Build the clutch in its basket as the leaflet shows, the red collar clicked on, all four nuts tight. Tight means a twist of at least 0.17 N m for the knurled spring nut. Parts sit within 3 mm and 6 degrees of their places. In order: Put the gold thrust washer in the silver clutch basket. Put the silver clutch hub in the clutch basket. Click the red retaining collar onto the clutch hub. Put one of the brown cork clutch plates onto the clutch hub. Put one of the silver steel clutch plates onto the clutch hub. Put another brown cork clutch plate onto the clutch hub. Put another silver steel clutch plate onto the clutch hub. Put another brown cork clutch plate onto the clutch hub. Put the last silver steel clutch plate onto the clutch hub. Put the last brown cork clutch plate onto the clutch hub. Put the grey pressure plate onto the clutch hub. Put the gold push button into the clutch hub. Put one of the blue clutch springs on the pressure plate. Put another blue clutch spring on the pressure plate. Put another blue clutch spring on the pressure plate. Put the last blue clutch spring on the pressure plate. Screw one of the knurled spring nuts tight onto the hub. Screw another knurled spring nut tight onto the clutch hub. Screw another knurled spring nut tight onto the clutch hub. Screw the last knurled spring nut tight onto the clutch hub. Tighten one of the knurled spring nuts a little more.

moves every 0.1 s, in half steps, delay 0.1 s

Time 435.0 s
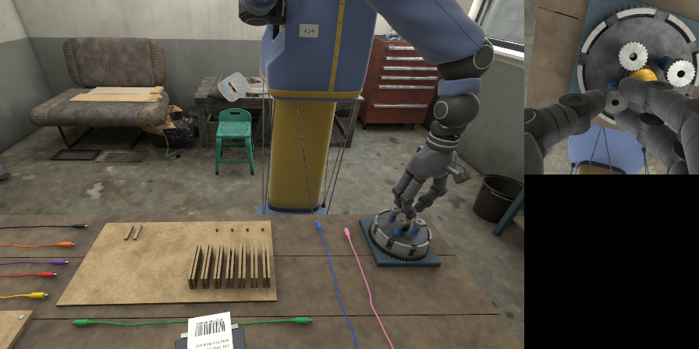C535 R600617383500600500401500486009t500483676i515516678m485514678e513466407

R502496499502600499500
R502498499502602499500
R500498500500602500500e480544487
R500498500500600500500
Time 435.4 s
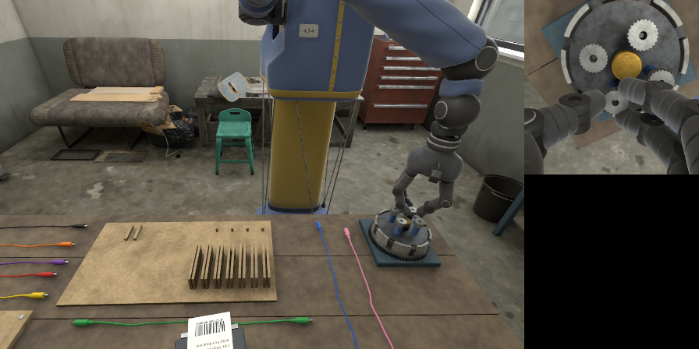C535 R600617382500600500419500559009t500483676i515515677m485514678e507475403

R500498500499598498500
R500498500499592498500e486528493
R498496501500586500500e495514497
R501496502500588500500
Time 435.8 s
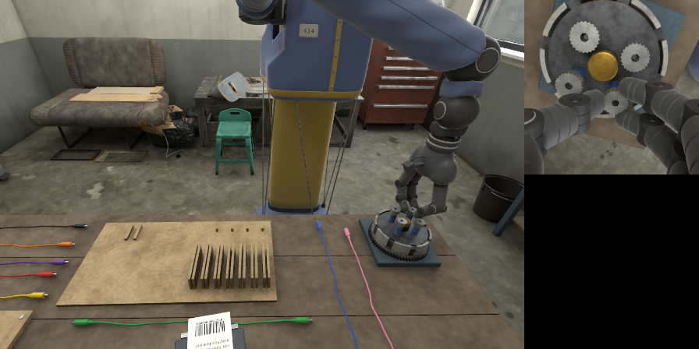C535 R600617382500600500481501598009t500483676i515515677m485514678e503483401

R499498502499594498500
R497498503501596498500e481542493
R499498502502596499500
R499496502500598500500
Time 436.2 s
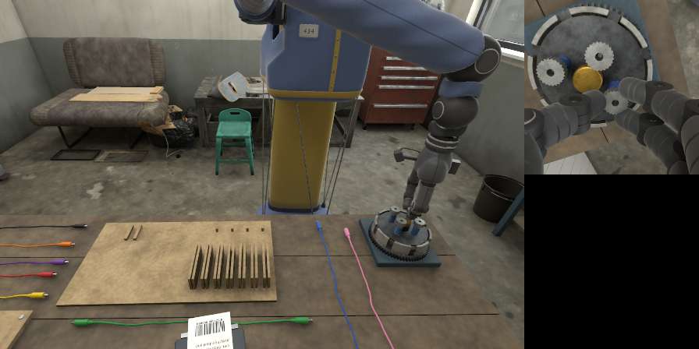C535 R600617382501600500549500587009t500484676i515516678m485514678e500490400

R499496502500598500500e486538495
R499498502500596500500
R501498504500594500500
R501498504500596500500e495536497
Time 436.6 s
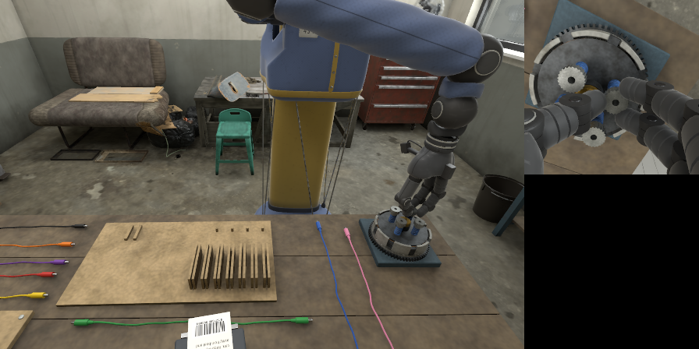C535 R599617382500600500595500531009t500484676i515516678m485514678e497498399

R501498504500598500500
R501498504499596498500t500519491i500486495e491530498
R502500506499596498500t500520491i500485495m500484493
R501500504500596500500
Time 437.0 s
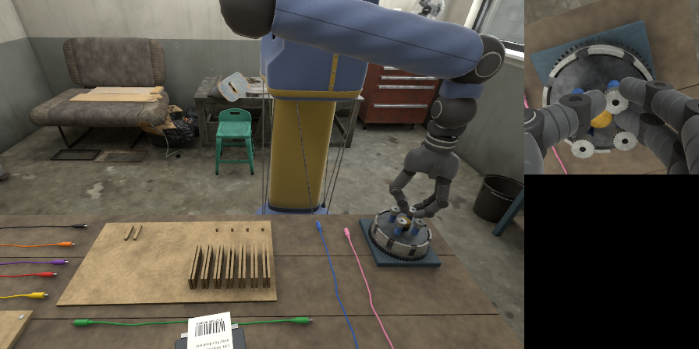C535 R599617383500600500591499459009t500484676i515516678m485515678e495505398

R503500503500586500500e502498499
R502500501500570500500e511452501
R501500502502544499500e509458502
R500500500502520499500
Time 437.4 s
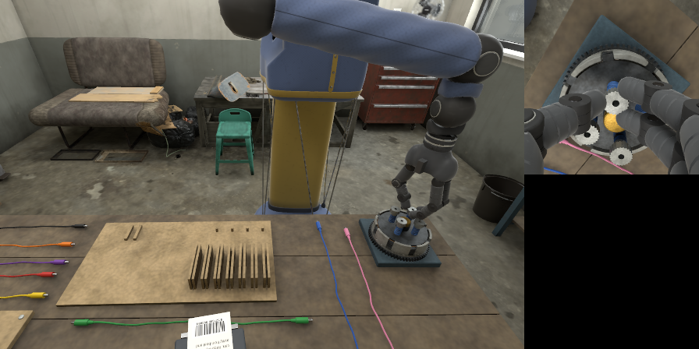C535 R600617384500600499550499413009t500484676i515515678m485516678e496504398

R500500500
Ri500488495
Rt500519491i500489495m500484493
R500498500t500509496i500495498m500493497e504492501
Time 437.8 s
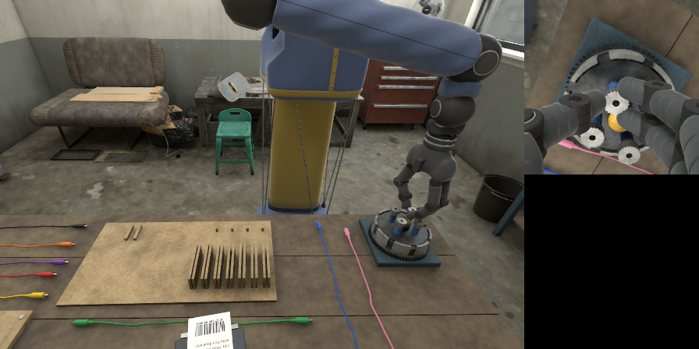C535 R600617384501600499543499410009t500483676i515515678m485516678e496501398

R500496500t500499500i500501500m500501500e509480502
R500492500t500498500i500502500m500502500e507474502
R500484500t500497500i500503500m500503500e505470503
R500472500t500497500i500504500m500504500e505458505
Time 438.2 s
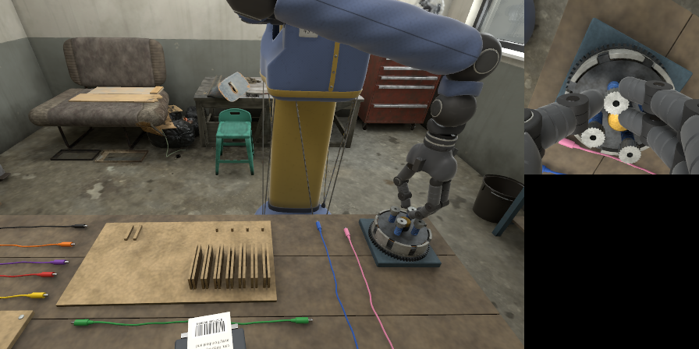C535 R600617384501600499542499409014t500481677i515516678m485518679e497497399

R501460502t500491500i500510500m500509500e508440508
R503456503500496500500t500484500i500518500m500516500e506446509
R501454502500494500500t500478500i500523500m500522500e502460508
R497452497500492500500t500475500i500526500m500526500
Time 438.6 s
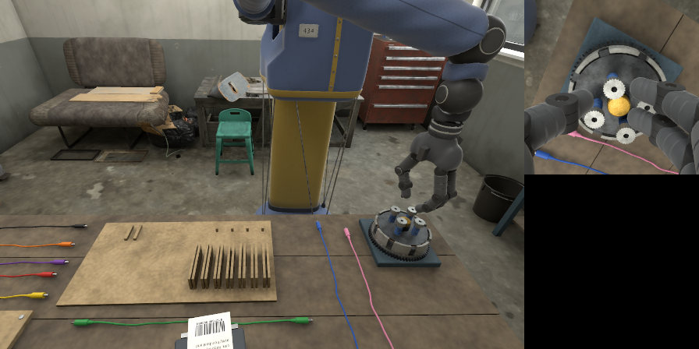C535 R599608383500600499543499410038t500469677i515529678m485530679e498486400

R494450491500488500500t500473500i500527500m500527500
R489454490501482502500t500476500i500525500m500524500
R486456487501476502500m500516499
R486462487500476500500
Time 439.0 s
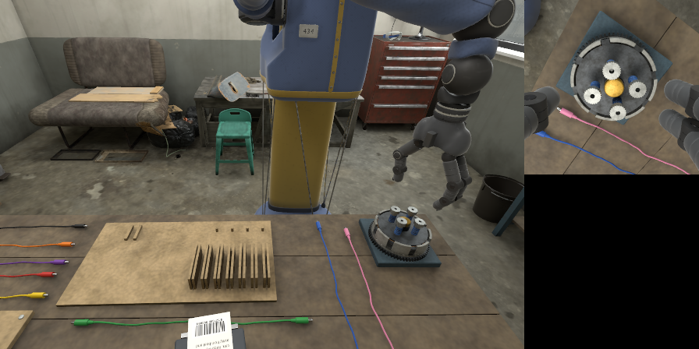C535 R597598381500600499553499415101t500438677i515561679m485560679e496478402

R486466487500478500500
R489474490501482502500e495478505
R495482495501488502500e501484504
R499490498500494500500e501494502
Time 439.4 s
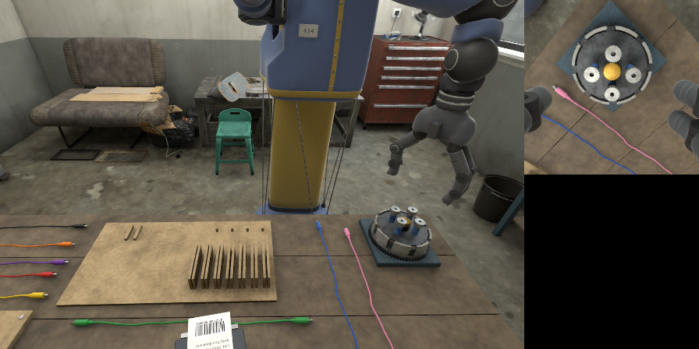C535 R594592378500600500566500425110t500434677i515565678m485566678e493472404

hold
hold
R506504498500494500500t500503499i500499499m500498500
R509508495500488500500t500512499i500491499m500490500
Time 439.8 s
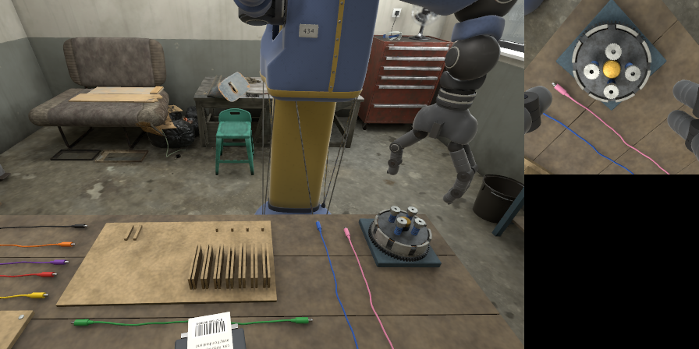C535 R594591378501600500568499426110t500434677i515565678m485566678e493470404

R509510495500484500500t500513500i500489500m500488500
R509510494498480501500t500509500i500487500m500488500
R507510496498470501500t500504500i500487500m500488500
R505510497500458500500t500502500i500488500m500488500
